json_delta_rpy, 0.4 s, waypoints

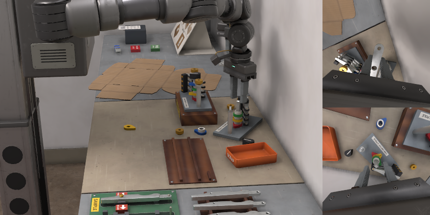R 594 6 118, 0 0 -100, -45 89 0, 40. L 615 231 187, 0 0 -100, 81 -58 0, 23. Base. Camera 264 -1599 730, 5 93 -37, 100 -6 -2

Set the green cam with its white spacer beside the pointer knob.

{"right": {"position": {"x": 0.7, "y": 0.0, "z": -51.7}}, "left": {"position": {"x": 0.0, "y": -0.2, "z": 0.5}, "rotation": {"roll": -0.1, "pitch": 0.0, "yaw": 0.0}, "grip": 0.12}}
